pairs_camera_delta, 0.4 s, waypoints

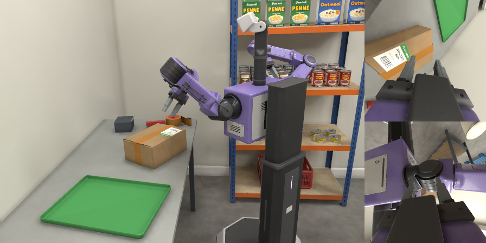R 502 -241 1743, 39 87 -30, 85 -22 47, 51. L -69 -51 1621, -52 86 -3, -68 -43 -59, 49. Base. Camera 777, -4 -94 -35

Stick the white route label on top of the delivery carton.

R: position x=+0 y=+0 z=+0 | L: position x=+8 y=-19 z=-15 rotation rx=-0.6 ry=-0.3 rz=-0.3 grip=+45 | base forward=+0 left=+0 turn_left=+0.0
